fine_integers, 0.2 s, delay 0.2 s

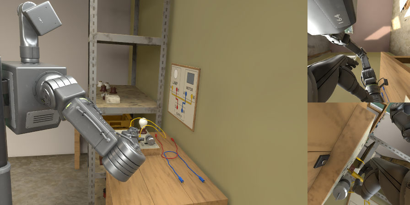R 485 -166 78, 97 0 -24, 0 100 0, 1, tips 15 29 89, 15 48 91, 6 38 53, -8 36 47, -18 35 43. L 301 -94 164, 34 -78 -52, 69 59 -42, 81, tips 13 10 103, 18 -89 104, 3 -90 105, -11 -90 102, -24 -88 86. Base. Camera -267 -942 492, 71 67 -21, 69 -72 7
48527,-16583,7765,-33,18135,-2,70,1496,2948,8948,1546,4791,9059,558,3764,5284,-819,3557,4686,-1837,3504,4265,30123,-9406,16416,7193,21688,-9486,8060,1262,1036,10329,1773,-8906,10425,336,-8955,10525,-1054,-9012,10210,-2366,-8787,8574,0,0,0

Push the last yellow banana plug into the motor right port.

48544,-16540,7185,-39,18135,-14,0,1672,4151,8359,1842,3565,8336,559,3748,5308,-826,3556,4704,-1798,3471,4299,30130,-9430,16410,7194,21693,-9483,8060,1262,1036,10329,1773,-8906,10425,336,-8955,10525,-1054,-9012,10210,-2366,-8787,8574,-11,-5,3
